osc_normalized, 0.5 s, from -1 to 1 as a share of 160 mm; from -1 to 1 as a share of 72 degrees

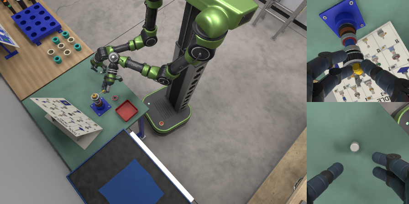R 489 -349 902, 0 0 -100, -86 52 0, 40, tips 0 -29 145, 12 28 147, -12 28 146. L 539 -74 1068, 57 8 -82, 25 93 26, 13, tips 0 12 146, 12 -24 147, -12 -12 147. Base. Camera 592 595 2257, -23 -33 -92, -86 51 3

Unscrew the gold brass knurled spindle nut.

[0.091, 0.602, 0.429, 0.002, 0.000, -0.194, 0.36, 0.000, 0.000, 0.000, 0.000, 0.000, 0.000, 0.000, 0.000, 0.000, -0.035, 0.704, 0.174, 0.000, -0.002, -0.215, 1.00, 0.000, -0.036, -0.013, 0.000, 0.000, 0.000, 0.000, 0.052, -0.019, 0.000, 0.000, 0.000]
